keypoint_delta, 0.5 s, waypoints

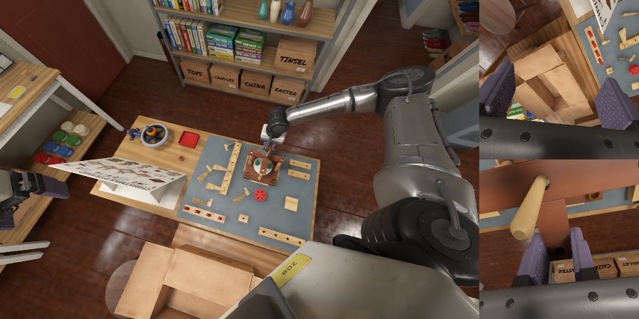R 140 658 351, 0 100 1, -96 0 27, 27. L -416 331 37, 0 100 0, 82 0 57, 94. Base. Head -35 68. Camera 833, 0 93 38, 100 0 0

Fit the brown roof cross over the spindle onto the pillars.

R500508500474500507526500493 B500500500 E504499
